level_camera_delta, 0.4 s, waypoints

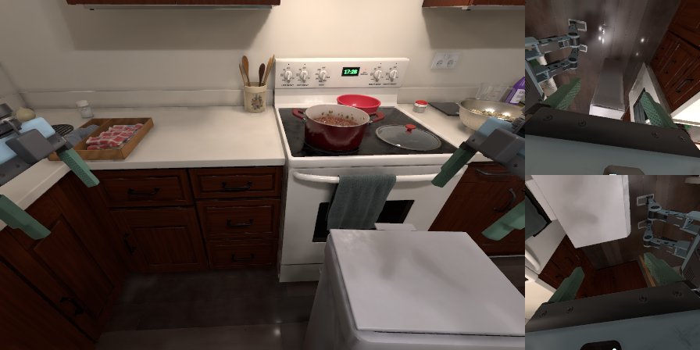R 321 244 268, -30 95 0, 0 0 -100, 108. L -315 247 272, 30 95 0, 1 0 100, 108. Base. Head 0 35. Camera 1393, 0 58 81, 100 0 0

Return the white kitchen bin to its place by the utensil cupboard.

R500500500500499500500 L501500501 B495437498 E500500
